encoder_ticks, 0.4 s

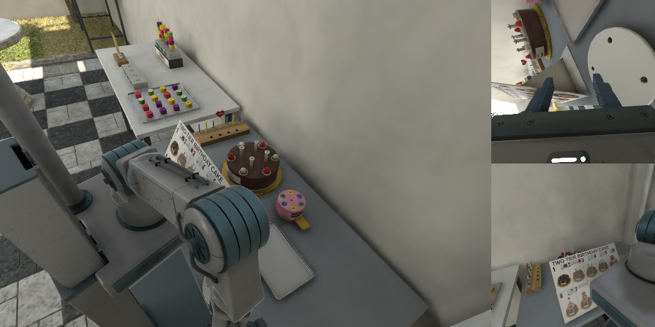R joints 91 61 -11 115 46 70 -91, 129 -283 117, 67 55 -50, -42 -27 -87, 57. Torso joints 607. Base. Camera -86 -489 882, 54 46 -70, 69 -72 6
3083,2742,1920,3360,2573,2845,1009,57,607,0,0,2048

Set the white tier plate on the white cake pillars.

3345,2830,1902,3345,2633,2989,929,57,607,0,0,2048
